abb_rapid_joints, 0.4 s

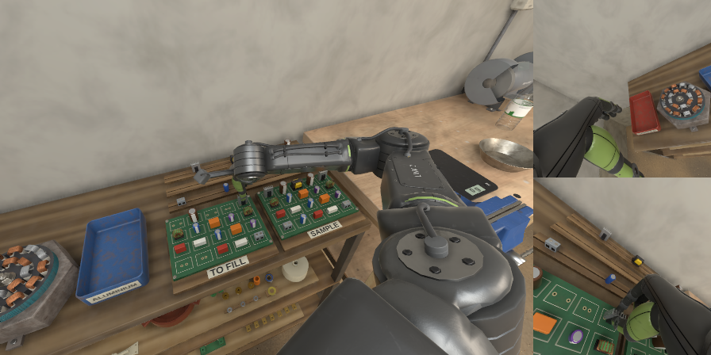R joints 62 63 -74 117 39 -82 80, 475 -307 45, -3 -2 -100, 91 -42 -2, 0, tips 16 35 124, 17 54 125, 6 45 63, -10 43 56, -22 42 51. L joints -10 119 26 104 105 -63 28, 461 371 329, 0 0 -100, -100 0 0, 96, tips 15 12 123, 21 -106 124, 4 -106 125, -13 -107 122, -28 -104 102. Torso joints 434. Base. Head -42 43. Camera 84 -54 546, 54 -48 -69, -66 -75 0
T_ROB_R: MoveAbsJ [62.1,63.0,-73.7,117.0,39.1,-82.3,80.2], vmax, fine, tool0;
T_ROB_R: g_MoveTo 0.0;
T_ROB_R: Set_thumb [15.8,35.2,124.1];
T_ROB_R: Set_index [16.6,54.4,125.4];
T_ROB_R: Set_middle [6.4,44.9,62.9];
T_ROB_R: Set_ring [-10.4,43.1,56.4];
T_ROB_R: Set_little [-22.1,42.0,51.4];
T_ROB_L: MoveAbsJ [-10.0,118.7,26.2,104.1,104.6,-62.7,28.2], vmax, fine, tool0;
T_ROB_L: g_MoveTo 96.0;
T_ROB_L: Set_thumb [15.0,12.0,123.1];
T_ROB_L: Set_index [21.1,-105.7,124.2];
T_ROB_L: Set_middle [4.0,-106.2,125.3];
T_ROB_L: Set_ring [-12.6,-106.9,121.5];
T_ROB_L: Set_little [-28.1,-104.4,102.2];
Set_torso [433.7];
Set_base [0.0,0.0,0.0];
Set_head [-41.5,43.3];

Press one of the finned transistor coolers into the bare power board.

T_ROB_R: MoveAbsJ [60.8,62.7,-74.3,116.0,37.7,-80.9,80.7], vmax, fine, tool0;
T_ROB_R: Set_thumb [21.8,70.3,106.2];
T_ROB_R: Set_index [23.6,22.1,106.5];
T_ROB_R: Set_middle [6.4,45.5,62.3];
T_ROB_R: Set_ring [-10.4,43.0,55.6];
T_ROB_R: Set_little [-21.4,42.0,51.9];
T_ROB_L: MoveAbsJ [-10.3,119.0,26.4,103.9,104.7,-62.5,28.2], vmax, fine, tool0;
Set_base [0.1,0.0,0.0];
